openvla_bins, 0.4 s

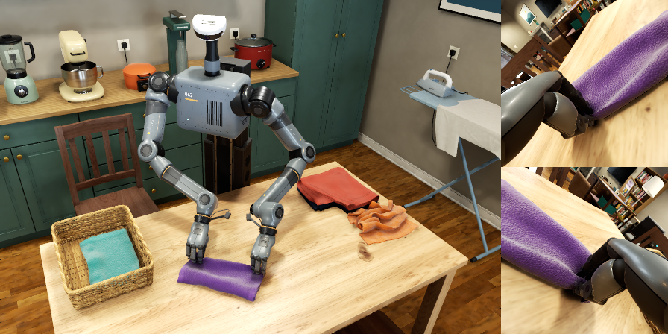R -193 348 1578, -8 90 42, -27 39 -88, 8, tips 18 31 124, 24 55 126, 6 56 125, -13 50 122. L 22 379 1542, -7 90 42, 29 -39 88, 0, tips 17 -34 123, 24 -49 125, 6 -51 124, -13 -47 121. Base. Camera 1915, 3 -85 -53

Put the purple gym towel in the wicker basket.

128 106 108 132 130 127 0 128 128 128 128 128 128 128 128 128 128 128 128 126 106 107 132 129 126 2 128 128 128 128 128 128 128 128 128 128 128 128 128 128 128
